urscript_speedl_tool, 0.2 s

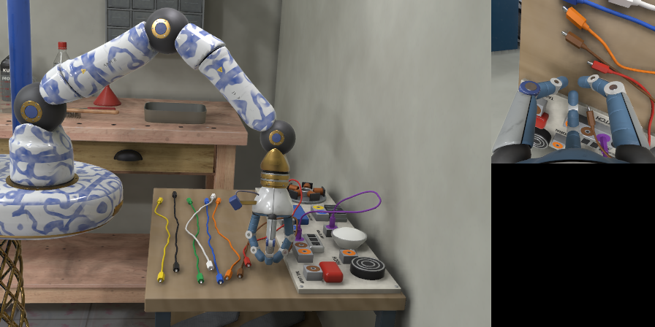R 82 530 1169, -1 98 -21, 5 21 98, 18, tips 0 -18 145, 15 9 145, -14 9 146. Base. Camera 562, 2 27 96, 100 -6 0

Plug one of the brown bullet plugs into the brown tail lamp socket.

speedl(in_tool([-0.010, 0.043, -0.035, 0.00, 0.00, 0.00]), a=5)
rq_move(226)
set_thumb([0.000, -0.004, 0.005])
set_index([0.003, 0.003, 0.005])
set_middle([-0.006, 0.003, 0.006])
set_base([0.000, 0.000, 0.00])
